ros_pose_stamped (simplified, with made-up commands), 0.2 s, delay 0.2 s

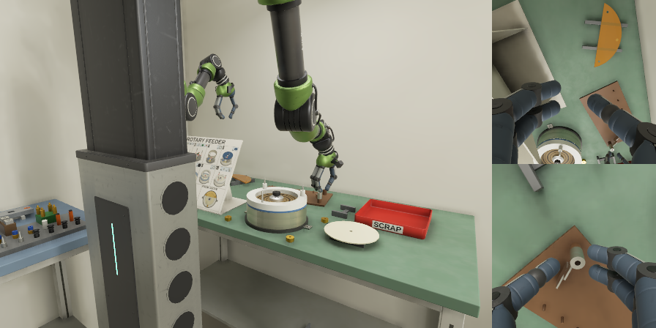R 635 -117 75, -4 9 -100, -90 43 7, 28, tips 0 -23 145, 12 22 146, -12 22 146. L 612 360 353, 0 0 -100, 91 -42 0, 27, tips 0 22 145, 12 -22 147, -12 -21 147. Base. Camera -461 -539 409, 79 58 -20, 59 -81 -1
right_pose: {position: {x: 0.6353, y: -0.1172, z: 0.0752}, orientation: {x: -0.533, y: 0.845, z: 0.047, w: 0.007}}
right_gripper: {position: 0.0280}
right_thumb: {thumb_x: 0.0000, thumb_y: -0.0230, thumb_z: 0.1454}
right_index: {index_x: 0.0115, index_y: 0.0219, index_z: 0.1464}
right_middle: {middle_x: -0.0115, middle_y: 0.0223, middle_z: 0.1463}
left_pose: {position: {x: 0.6116, y: 0.3601, z: 0.3526}, orientation: {x: -0.841, y: -0.540, z: -0.001, w: 0.000}}
left_gripper: {position: 0.0268}
left_thumb: {thumb_x: 0.0000, thumb_y: 0.0225, thumb_z: 0.1454}
left_index: {index_x: 0.0115, index_y: -0.0217, index_z: 0.1470}
left_middle: {middle_x: -0.0115, middle_y: -0.0211, middle_z: 0.1470}
base: {forward: 0.0000, left: 0.0000, turn_left: 0.000}

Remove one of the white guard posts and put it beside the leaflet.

right_pose: {position: {x: 0.6163, y: -0.2232, z: 0.0976}, orientation: {x: -0.516, y: 0.857, z: 0.017, w: 0.000}}
right_gripper: {position: 0.0287}
right_thumb: {thumb_x: 0.0000, thumb_y: -0.0222, thumb_z: 0.1454}
right_index: {index_x: 0.0115, index_y: 0.0218, index_z: 0.1464}
right_middle: {middle_x: -0.0115, middle_y: 0.0222, middle_z: 0.1464}
left_pose: {position: {x: 0.6115, y: 0.3598, z: 0.3528}, orientation: {x: -0.841, y: -0.540, z: -0.001, w: 0.001}}
left_gripper: {position: 0.0265}
left_thumb: {thumb_x: 0.0000, thumb_y: 0.0228, thumb_z: 0.1458}
left_middle: {middle_x: -0.0115, middle_y: -0.0210, middle_z: 0.1471}
base: {forward: 0.0002, left: 0.0000, turn_left: 0.000}
